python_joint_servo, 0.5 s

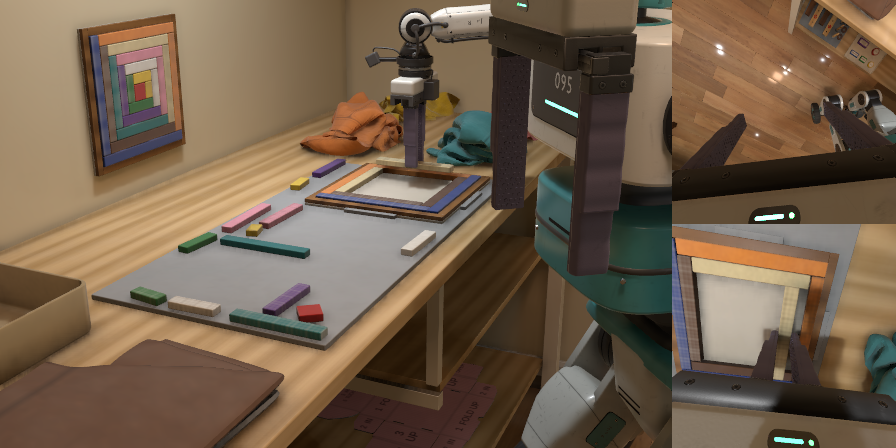R joints 77 126 -81 111 -83 86 23, 170 -601 59, 0 0 -100, -62 -79 0, 20. L joints -4 125 21 89 126 -104 11, 369 450 301, 0 0 -100, 0 -100 0, 128. Torso joints 272. Base. Camera 620 998 507, -17 -93 -33, -98 19 -2
right.servo_j([1.342, 2.207, -1.414, 1.931, -1.452, 1.499, 0.394])
right.gripper.move(0.020)
left.servo_j([-0.078, 2.181, 0.371, 1.552, 2.194, -1.807, 0.200])
left.gripper.move(0.128)
torso.move(0.272)
base.move(0.000, 0.000, 0.000)

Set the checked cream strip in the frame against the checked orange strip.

right.servo_j([1.324, 2.163, -1.452, 1.883, -1.441, 1.492, 0.374])
right.gripper.move(0.011)
left.servo_j([-0.076, 2.180, 0.370, 1.553, 2.193, -1.807, 0.199])
